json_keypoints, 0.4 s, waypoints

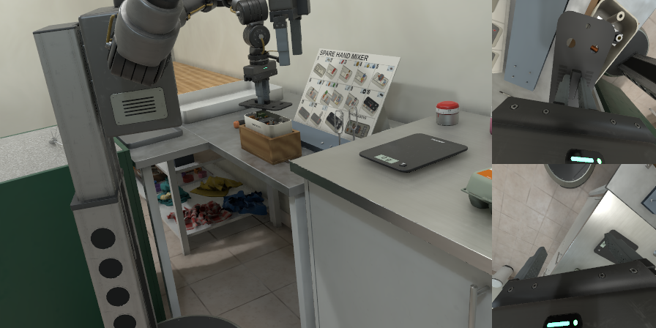R 380 -259 400, 0 0 -100, 46 89 0, 110. L 411 299 172, 1 0 -100, -82 -57 -1, 17. Base. Camera 133 -1268 568, 11 93 -36, 98 -17 -12
{"right": {"points": [379.7, -258.3, 519.6, 350.3, -316.6, 399.8, 409.7, -201.0, 399.5]}, "left": {"points": [410.2, 299.8, 291.6, 395.9, 289.0, 171.5, 426.4, 309.9, 171.7]}, "base": [0.0, 0.0, 0.000]}

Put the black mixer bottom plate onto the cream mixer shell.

{"right": {"points": [379.7, -258.5, 519.5, 350.3, -316.7, 399.6, 409.7, -201.0, 399.4]}, "left": {"points": [404.5, 257.1, 273.9, 395.2, 253.6, 153.9, 414.2, 259.9, 153.9]}, "base": [0.2, 0.0, 0.000]}
